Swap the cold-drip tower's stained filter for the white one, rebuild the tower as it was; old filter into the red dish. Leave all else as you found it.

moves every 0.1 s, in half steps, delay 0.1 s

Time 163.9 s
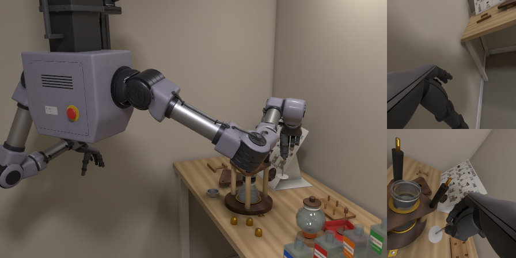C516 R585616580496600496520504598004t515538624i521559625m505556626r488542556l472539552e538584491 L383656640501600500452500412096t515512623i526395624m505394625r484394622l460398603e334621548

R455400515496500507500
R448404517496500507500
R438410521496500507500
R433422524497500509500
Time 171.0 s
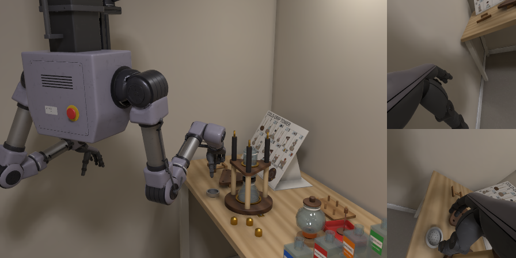C516 R519650610500600502511498599068t515505624i524588625m505588625r489540566l473537559e471629525 L383656640501600500452500412096t515512623i526395624m505394625r484394622l460398603e334621548

R500556497499516499500
R500528500
R501510501
hold
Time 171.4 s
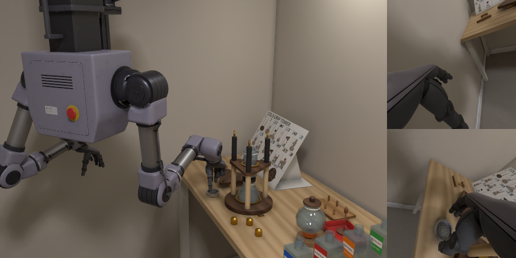C516 R518662609500600500521500598068t515505624i524588625m505588625r489540566l473537559e466629524 L383656640501600500452500412096t515512623i526395624m505394625r484394622l460398603e334621548

hold
R500510500
R501520501
R501530499
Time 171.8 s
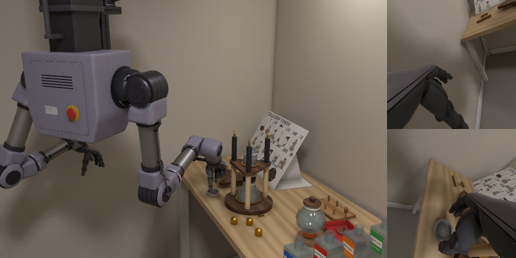C516 R519663610500600500521500598068t515505624i524588625m505588625r489540566l473537559e467629524 L383656640501600500452500412096t515512623i526395624m505394625r484394622l460398603e334621548

R503530500t500504500i500498500m500498500
R500530500t500507500i499494500m500495500
R500524500i499491500m500492500
R500514500t500506500i499495500m500495500
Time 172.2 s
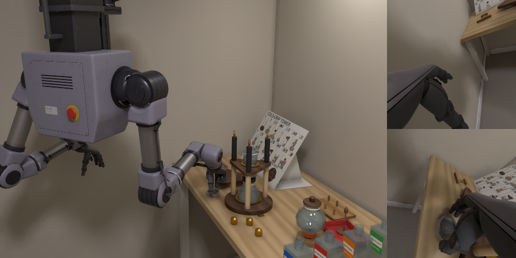C516 R519669610500600500521500598063t515508624i524586625m505586625r489540566l473537559e467629523 L383656640501600500452500412096t515512623i526395624m505394625r484394622l460398603e334621548

R500506500500502500500t500505500i500495500m500495500
Rt500500501m500496500
R499500501500500500500t500503500i500498500m500498500
R500500500t501509500i500497500m500498500r500501498l500500498
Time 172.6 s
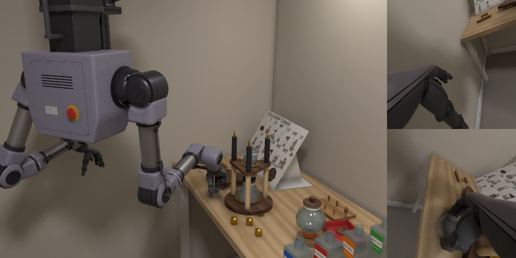C516 R519671610500600500522500598053t515512624i523580625m505580625r489540566l473537559e466629522 L383656640501600500452500412096t515512623i526395624m505394625r484394622l460398603e334621548

Rt501513498i500496499m500497499r500500497
Rt501512499m500496499r500500497l500500497
Rt500512499i499493500m500493499r500500497
R500496500r500500497l500500498
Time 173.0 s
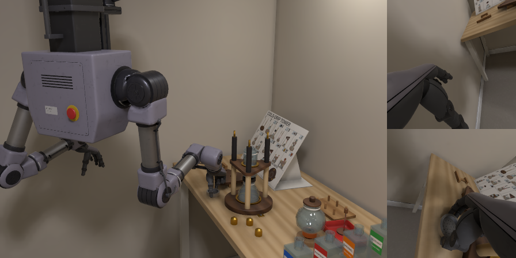C516 R519671610500600500521500598051t515514624i523580625m505581625r489540562l473537557e467629522 L383656640501600500452500412096t515512623i526395624m505394625r484394622l460398603e334621548

R500482500500496500500r500500497l500500498
R499462499500492500500m500494499r500501497l500500498
R498434496501482499500
R496410493501474499500t501513499r500501498l500501498
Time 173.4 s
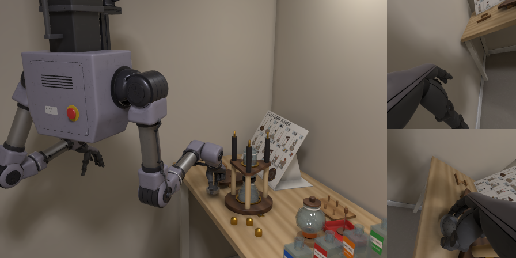C516 R519666609500600500518500598050t514513625i523578626m505580625r488541559l473537554e467629523 L383656640501600500452500412096t515512623i526395624m505394625r484394622l460398603e334621548

R497396489501468499500
R495392485503464497500r500501498l500501498
R497392480503464497500
R501390479501466499500
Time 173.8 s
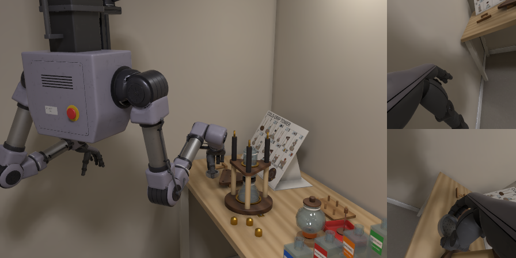C516 R518645607503600502495498600050t515514625i523579626m505580625r488542556l473538552e475629523 L383656640501600500452500412096t515512623i526395624m505394625r484394622l460398603e334621548

R508390477500470500500t502512498r500501499l500501499
R514392477499474501500
R519392474499478501500
R525394474497482503500
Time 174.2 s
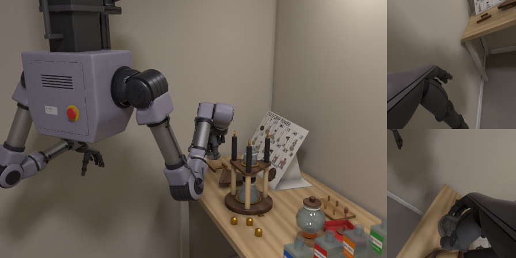C516 R519623602503600503475498597050t515514624i523579626m505580625r488543555l472539551e493625522 L383656640501600500452500412096t515512623i526395624m505394625r484394622l460398603e334621548

R533396474496486502500
R540402475494488503500
R552410472496490504500
R566426471496494504500
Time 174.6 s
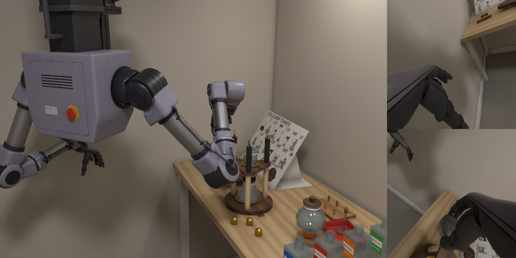C516 R526603597502600501465500594050t516514624i523578626m505580625r488543555l472539551e520610516 L383656640501600500452501412096t515512623i526395624m505394625r484394622l460398603e333621548

R584450469
R594482473500500503500
R594516476
R586544482
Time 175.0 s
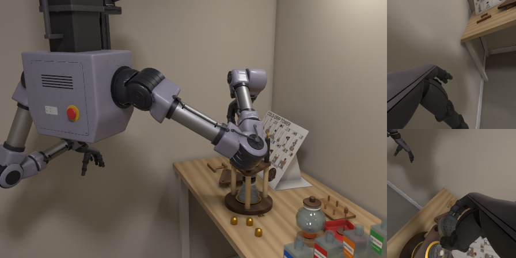C516 R544595591501600499463501593050t516514624i523578626m505580625r488543555l472539551e538588502 L383656640501600500452500412096t515512623i526395624m505394625r484394622l460398603e333621548

R559560490501502501500
R531560496t500512499l500501500
R511554497
R504546498
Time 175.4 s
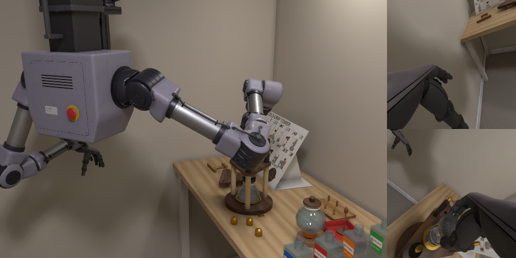C516 R554606589499600500464500593050t515514624i523578626m505580625r488543555l472540551e539585496 L383656640501600500452500412096t515512623i526395624m505394625r484394622l460398603e334621548

R500526500
hold
hold
hold
hold
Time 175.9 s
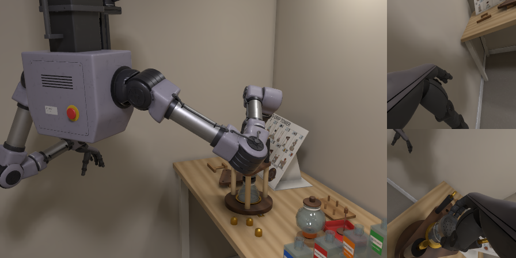C516 R554611588500600500464500593050t515514624i523578626m505580625r488543555l472540551e537588495 L383656640501600500452500412096t515512623i526395624m505394625r484394622l460398603e334621548

R499502499
R499504499
R499508499
R500510500
R500510500
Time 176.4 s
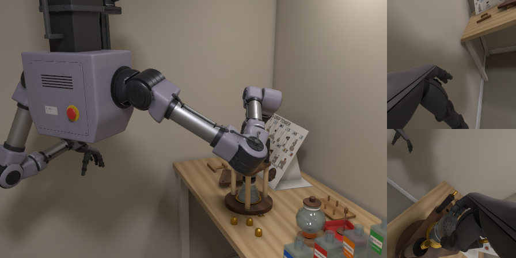C516 R554612588500600500464500593050t515514624i523578626m505580625r488543555l472540551e537588495 L383656640501600500452500412096t515512623i526395624m505394625r484394622l460398603e334621548

R500510500
R500510500
R500508500
R500504500
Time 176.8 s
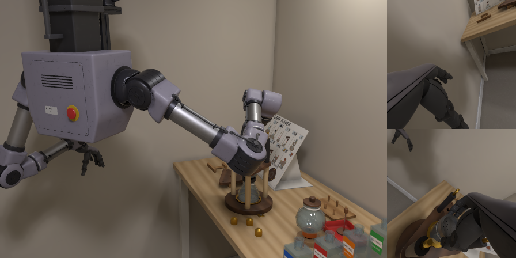C516 R554614588500600500464500593050t515514624i523578626m505580625r488543555l472540551e536589495 L383656640501600500452500412096t515512623i526395624m505394625r484394622l460398603e334621548

hold
R500500500
hold
hold
hold
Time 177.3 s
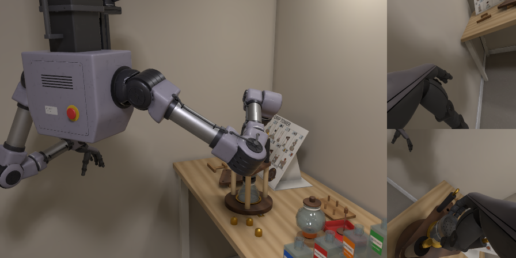C516 R554614588500600500464500593050t515514624i523578626m505580625r488543555l472540551e536589495 L383656640501600500452500412096t515512623i526395624m505394625r484394622l460398603e334621548

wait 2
Rt500508499i500497499m500496499
Rt500502500i500499500m500499500
Rt500499500i500501500m500501500
hold
Rt500499500i500501500m500501500
Ri500501500m500501500
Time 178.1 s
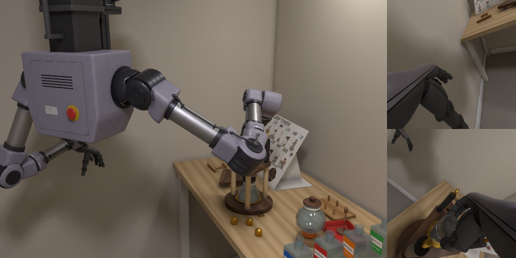C516 R554614588500600500464500593054t515512624i523580626m505581625r488543555l472540551e536589495 L383656640501600500452500412096t515512623i526395624m505394625r484394622l460398603e334621548

Rt500496500i500504500m500504500
Rt500494500i501508500m500507500r500498504l500499503
Rm500505500r500497506l500499504
Rr500498508l500499504
Rt500499500l500499504
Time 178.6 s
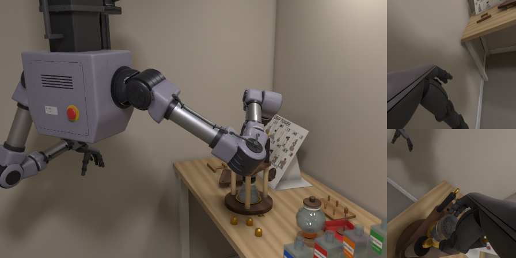C516 R554614588500600500464500593066t515506624i524587626m505587625r489541560l472539554e536589495 L383656640501600500452500412096t515512623i526395624m505394625r484394622l460398603e334621548

Rr500500504l500499504
Rl500499503
Rr500500502l500499502
hold
hold
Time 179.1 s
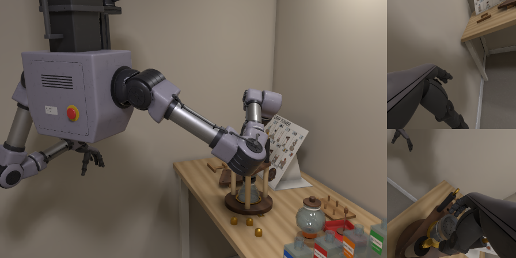C516 R554614588500600500464500593067t515506624i524587626m505587625r489540566l473538559e536589495 L383656640501600500452500412096t515512623i526395624m505394625r484394622l460398603e334621548

R500482500500504500500
R503462503500510500500t500502500m500498500
R506446514500516503500t500505500i500497500m500495500
R508446529499520507500m500495500
R507464554497526509500t500505500i500497500m500496500
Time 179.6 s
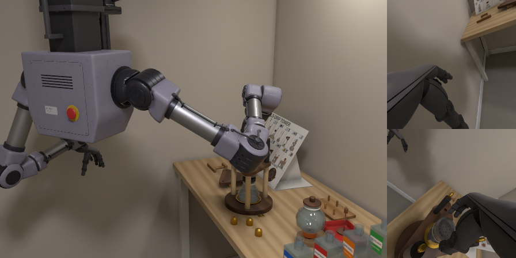C516 R555608589499600500470500595063t515507624i524587626m505585625r489540566l473538559e538587496 L383656640501600500452500412096t515512623i526395624m505394625r484394622l460398603e334621548

R508486573496532507500i500496500
R502510585496534504500i500500499
R500528591496536502500t501506500i500498500m500497500r500500499l500500499
R497544593496536499500t501500500i500500499m500499500r500499500l500500501
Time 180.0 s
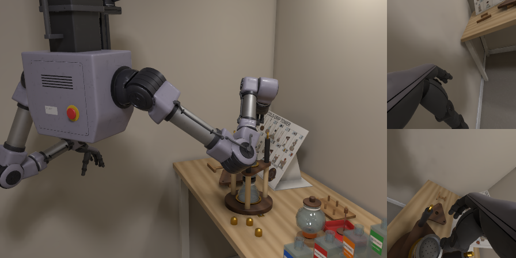C516 R556603603493600499491500600055t515512624i524583625m505581625r489540566l473538559e531599519 L383656640501600500452500412096t515512623i526395624m505394625r484394622l460398603e334621548

R496556595496538496500t500499500i500498500m500501500
R494564591496538493500r500500501l500500501
R493570589495538490500m500501500
R490574587495538490500
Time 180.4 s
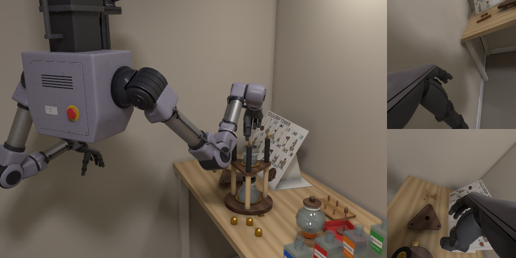C516 R556614622493600498517503598054t515513624i524582625m505581625r489540566l473537560e514607545 L383656640501600500452500412096t515512623i526395624m505394625r484394622l460398603e334621548

R489576581495538490500
R488582574497538492500
R485586568501536493500
R482594557503536494500
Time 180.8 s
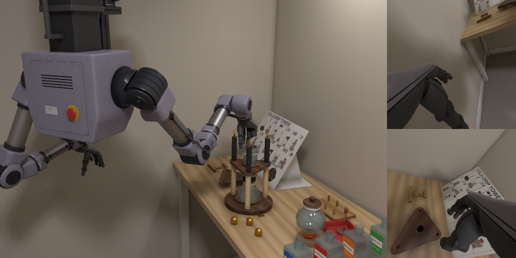C516 R554629639497600496543505590054t515512624i524581625m505581625r489540567l473537560e499608560 L383656640501600500452500412096t515512623i526395624m505394625r484394622l460398603e334621548

R481600546504534496500
R484604532504528496500
R488600516504518496500
R493584504503510497500
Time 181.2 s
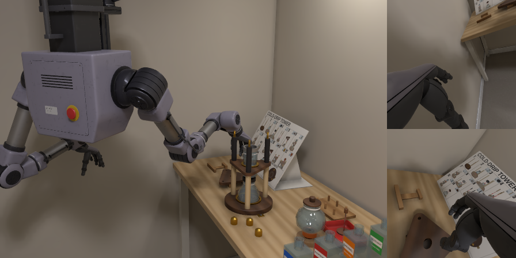C516 R551648649499600498563502578054t515512624i524581625m505581625r489540567l473537560e489608565 L383656640501600500452500412096t515512623i526395624m505394625r484394622l460398603e334621548

R499560499
R500532500501502499500
hold
hold
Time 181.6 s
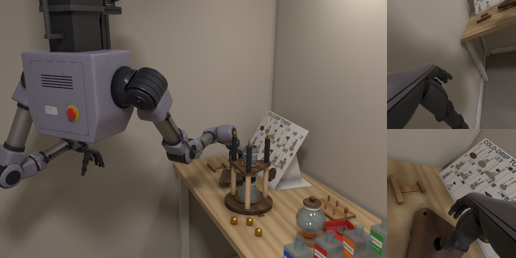C516 R550661650500600500567501574054t515512624i524581625m505581625r489540567l473537560e488608565 L383656640501600500452500412096t515512623i526395624m505394625r484394622l460398603e334621548

hold
R501516499
R501530499
R500538500
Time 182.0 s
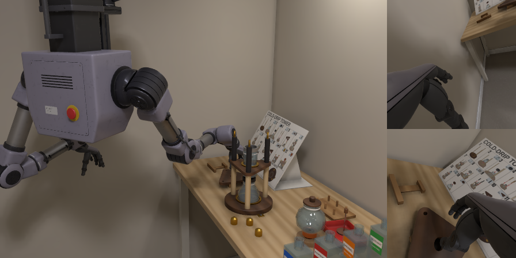C516 R550662650500600500567500574054t515512624i524581625m505581625r489540567l473537560e488609565 L383656640501600500452500412096t515512623i526395624m505394625r484394622l460398603e334621548

R501532501t500502500i500498500m500498500
R501520501t500505500i499495500m500495500
R500506500500502500500m500495500
R500500500t500505500i500495500m500495500
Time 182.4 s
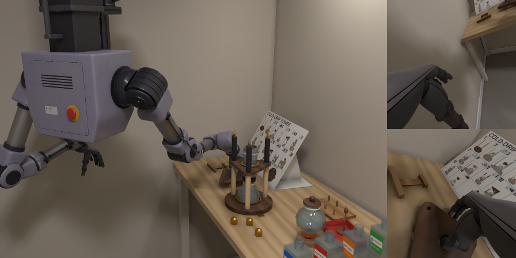C516 R550669650500600500567500574050t515514624i523579625m505579625r489540567l473537560e489608566 L383656640501600500452500412096t515512623i526395624m505394625r484394622l460398603e334621548

Rt500504500i500495500m500495500
Rt500504500i500495500m500495500
Ri500499500m500498499r500500499l500500499
Rt501515497i500494499m500494498r500500497l500500498
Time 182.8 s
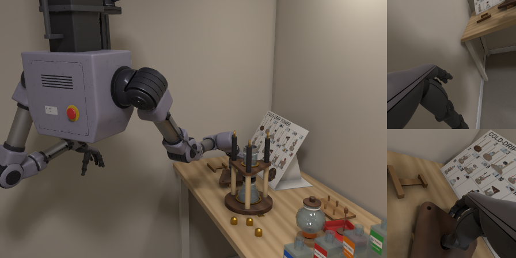C516 R550669650500600500568500574041t515518625i523574625m505574626r489540567l473537560e488608566 L383656640501600500452500412096t515512623i526395624m505394625r484394622l460398603e334621548

Rt502526493i499489497m500489496l500500497
Rt502528492i499487497m500487496r500500497
Rt503528492i499485497m500485495r500500497l500500497
R500498500r500500497
